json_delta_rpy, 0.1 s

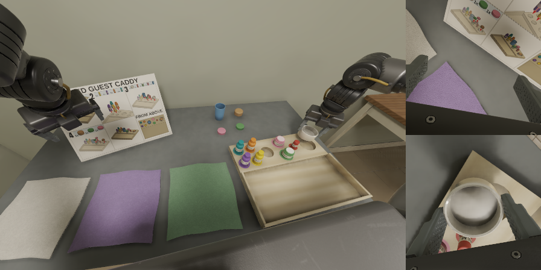R 452 -578 92, 9 -7 -99, -68 -74 -1, 69. L 482 285 264, 40 28 -87, 57 -82 0, 110. Base. Head -11 49. Camera 127 -16 553, 65 -13 -75, -20 -98 0

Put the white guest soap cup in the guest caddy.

{"right": {"position": {"x": -7.0, "y": -0.4, "z": -4.5}, "grip": 0.56}}
